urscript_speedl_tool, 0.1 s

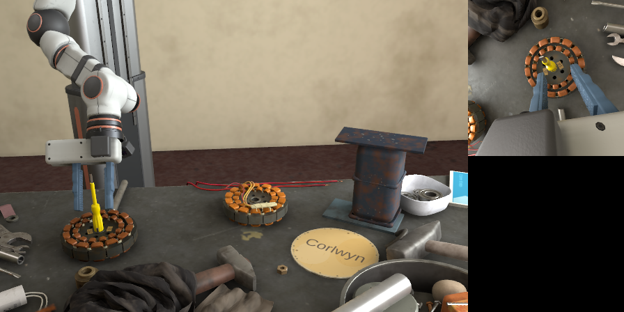R -240 440 797, 4 84 -54, -100 1 -7, 42. Camera 509, -1 40 91, 100 2 0

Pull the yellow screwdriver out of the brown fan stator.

speedl(in_tool([0.008, 0.008, 0.046, 0.00, 0.00, 0.00]), a=5)
rq_move(142)
